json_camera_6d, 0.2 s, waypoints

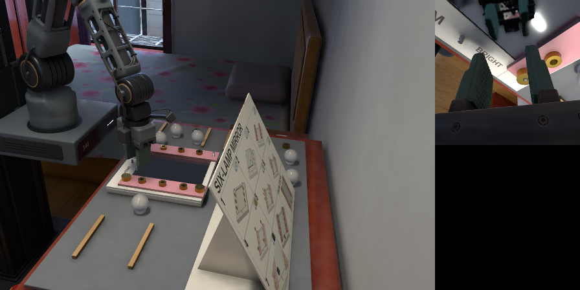R -213 31 1017, -6 88 47, 74 36 -57, 37. Base. Camera 599, 6 -88 -47
{"arm": {"position": [-0.213, 0.031, 1.017], "rotation": [0.671, -0.313, 0.672, 0.738, 0.361, -0.570], "gripper": 0.037}, "base": [0.000, 0.000, 0.000]}

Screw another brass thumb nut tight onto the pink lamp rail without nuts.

{"arm": {"position": [-0.186, 0.004, 1.068], "rotation": [0.288, -0.435, 0.853, 0.956, 0.190, -0.225], "gripper": 0.037}, "base": [0.000, 0.000, 0.000]}
